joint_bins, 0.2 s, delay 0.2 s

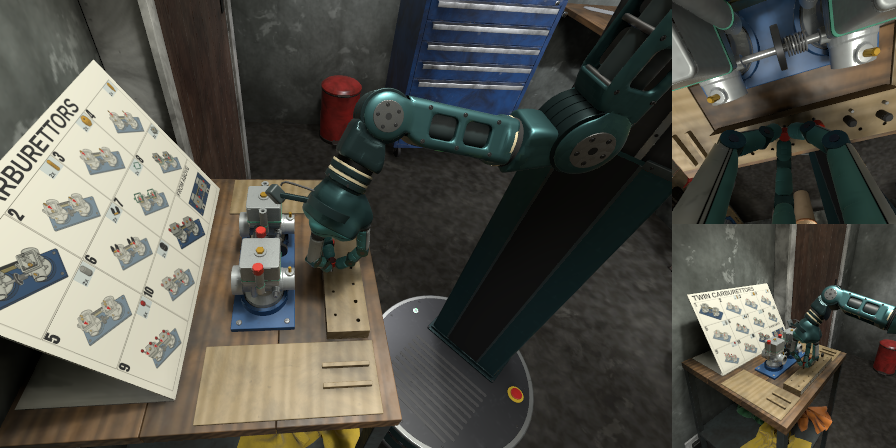R joints 43 2 97 30 -72 129, 379 -207 55, 0 0 -100, -100 -9 0, 10, tips 0 -12 153, 12 7 152, -11 6 153. Torso joints 836. Base. Camera 657 40 520, -52 -46 -72, -72 69 8

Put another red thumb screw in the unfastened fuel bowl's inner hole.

128 129 138 127 119 133 0 128 128 128 128 128 128 128 128 128 128 128 128 128
